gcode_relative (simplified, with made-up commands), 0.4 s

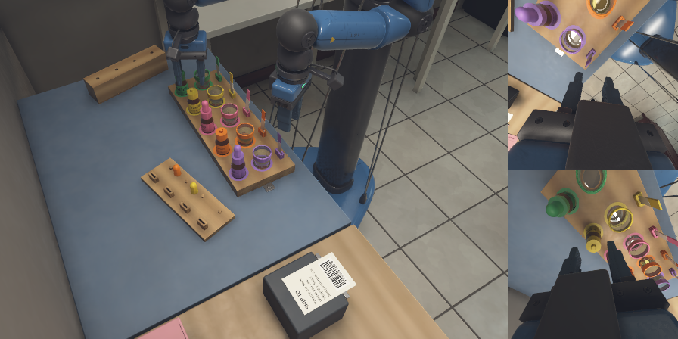R 420 -39 128, 1 0 -100, -88 48 -1, 46. L 296 227 147, 0 0 -100, -86 -51 0, 35. Base. Camera 695 777 792, -31 -55 -77, -87 49 0

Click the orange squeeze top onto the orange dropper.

T1 G91 G1 X-32.9 Y-61.9 Z22.1 A0.2 B0.1 C13.5 S45.7
T2 G91 G1 X81.2 Y-27.8 Z4.6 A0.2 B0.1 C4.5 S34.9
